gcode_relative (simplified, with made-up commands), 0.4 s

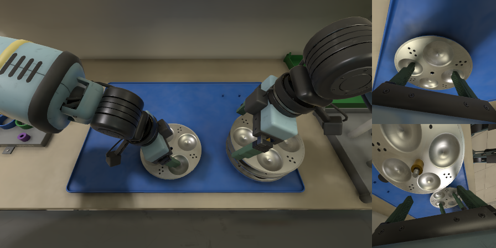R 389 -126 121, 11 31 -94, -97 25 -3, 110. L 395 49 21, 15 -31 -94, 90 44 0, 91. Base. Head 0 56. Camera 193 -1 437, 56 0 -83, 0 -100 0

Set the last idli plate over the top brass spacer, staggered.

T1 G91 G1 X-3.9 Y30.9 Z-14.9 A-1.0 B0.3 C-2.3 S110.0
T2 G91 G1 X-0.1 Y16.1 Z12.8 A0.0 B0.0 C-0.3 S91.0
